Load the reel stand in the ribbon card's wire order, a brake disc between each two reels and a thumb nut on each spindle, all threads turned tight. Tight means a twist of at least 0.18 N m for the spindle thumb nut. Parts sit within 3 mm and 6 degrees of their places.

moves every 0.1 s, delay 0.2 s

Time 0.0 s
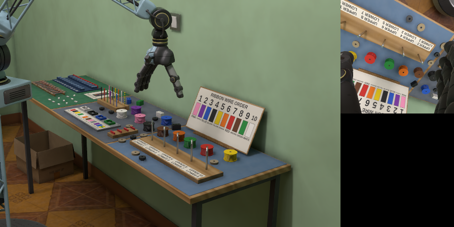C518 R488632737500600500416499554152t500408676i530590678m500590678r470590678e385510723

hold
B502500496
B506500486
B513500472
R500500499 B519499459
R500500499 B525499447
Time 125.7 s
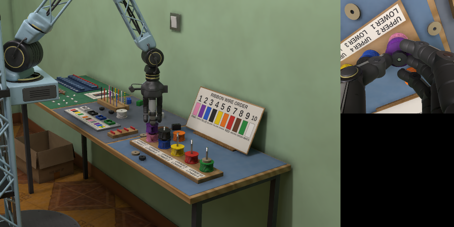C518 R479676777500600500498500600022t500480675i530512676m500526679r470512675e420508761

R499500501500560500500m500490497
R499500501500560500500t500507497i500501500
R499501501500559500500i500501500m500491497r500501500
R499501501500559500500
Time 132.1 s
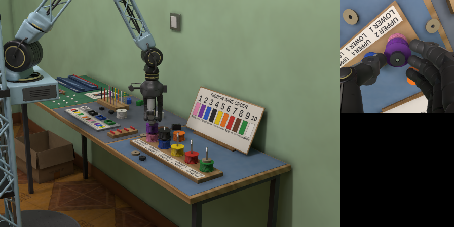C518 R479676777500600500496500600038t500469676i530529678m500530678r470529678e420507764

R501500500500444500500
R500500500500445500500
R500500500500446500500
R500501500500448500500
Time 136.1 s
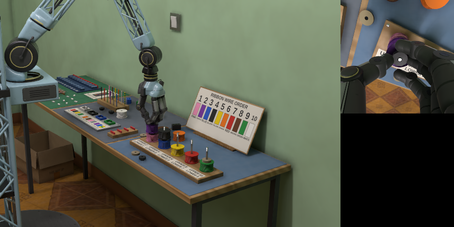C518 R477676778500600500585500447022t500482674i530505673m500527679r470504673e420507791

R501501500500555500500e501510533
R501502500500555500500
R501502500500555500500
R501502500501554501500
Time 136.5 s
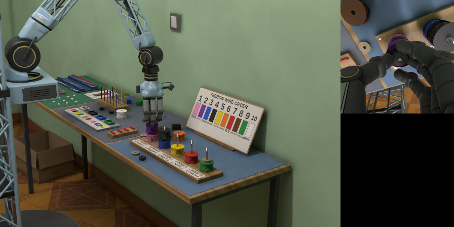C518 R478676778500600500511500401022t500482674i530506673m500527679r470505673e419510804

R500502500501553501500
R500502499500552500500
R500502500500551500500
R499502499501551500500
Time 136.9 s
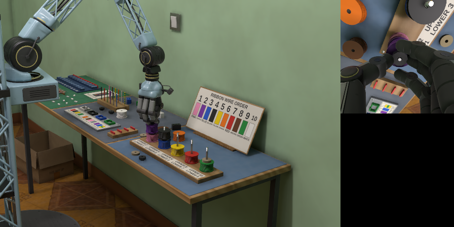C518 R479676779500600500439500421022t500482674i530506673m500527679r470505673e420515816

R499502499501551500500
R500502498500551500500
R500502496500550500500
R499502496500549500500
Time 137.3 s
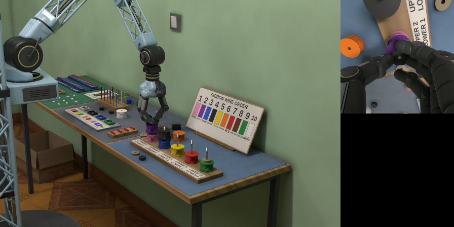C518 R479676779500600500402500481019t500482674i530506673m500524679r470505673e420520827

R498502496500542501500
R497502497500524501500
R496502497500509500500
hold
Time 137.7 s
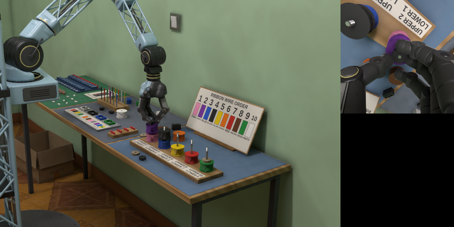C518 R481676779500600500409500541019t500482674i530506673m500524679r470505673e420526836

hold
Rt500513495m500485495
R495502498500502501500t500502499m500497499
Rt500499500m500501500
R496502498i500501500r500501500
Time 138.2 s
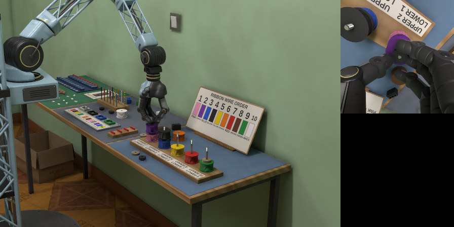C518 R481676779501600500410501544020t500481674i530506673m500525679r470505673e420527837

Rt500501499i500502500m500501500r500502500
Rt500501499i500503500m500502500
Rt500499499i500505500m500505500r500505500
R498501499500497500500t500493500i500515503m500510500r500515503
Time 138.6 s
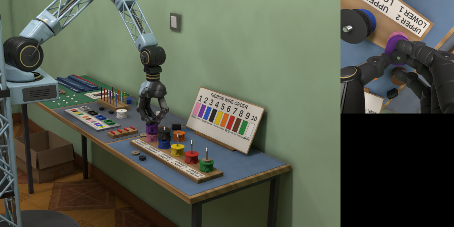C518 R480676778500600500411500545025t500477675i530507673m500525678r470506673e420527837

R498500499500482500500t500490500i500518504m500512500r500519504
R498500500500465500500t500489501i500516504m500511500r500517504e499489485
R498500499500455500500t500495501i500510503m500505501
R499499500500452499500t500500501m500498500r500505501
